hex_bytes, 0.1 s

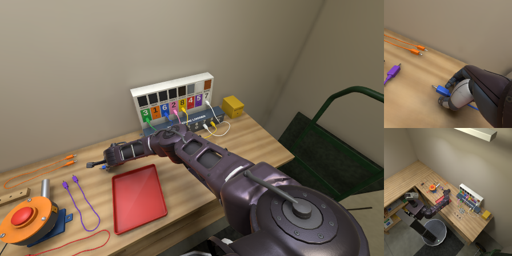R -365 624 376, -34 93 -16, -41 0 91, 13, tips 13 22 104, 13 58 105, 5 36 62, -8 34 55, -18 33 50. Base. Head -37 46. Camera 637, 1 71 70, 100 -1 0

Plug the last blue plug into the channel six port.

800800800800800800DBF7F78188007FA7E0801800800800800800800800800800800800800800800
